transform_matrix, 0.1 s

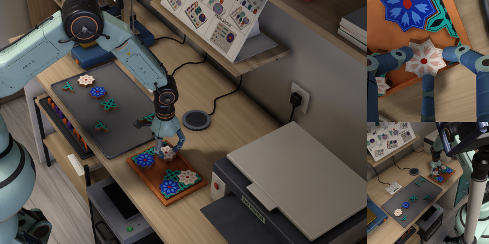R 470 -195 49, 1 -1 -100, 87 49 0, 44, tips 0 -30 147, 26 15 147, -26 15 147. Base. Camera -239 -1265 1372, 43 59 -68, 82 -57 3
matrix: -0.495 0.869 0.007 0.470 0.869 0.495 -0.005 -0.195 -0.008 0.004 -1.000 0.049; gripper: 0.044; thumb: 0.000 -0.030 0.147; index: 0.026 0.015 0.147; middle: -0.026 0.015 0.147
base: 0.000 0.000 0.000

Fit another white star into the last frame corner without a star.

matrix: -0.495 0.869 0.007 0.471 0.869 0.495 -0.006 -0.192 -0.008 0.003 -1.000 0.041; gripper: 0.029; thumb: 0.000 -0.023 0.144; index: 0.018 0.011 0.144; middle: -0.017 0.009 0.144
